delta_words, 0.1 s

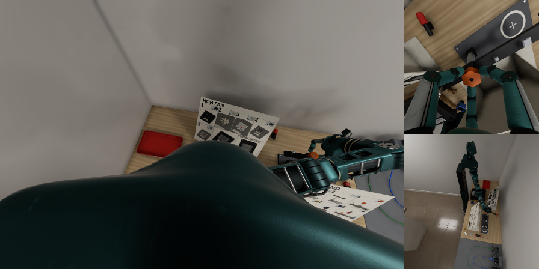R 538 628 173, 0 100 -1, 28 -1 -96, 37, tips 0 -26 153, 22 13 153, -26 15 153. Base. Camera 1691, 0 91 41, 100 0 0

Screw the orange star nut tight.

R left 1 down 1 near 1 cw 25 close 17t500508497i489494495m513492495 B500500500
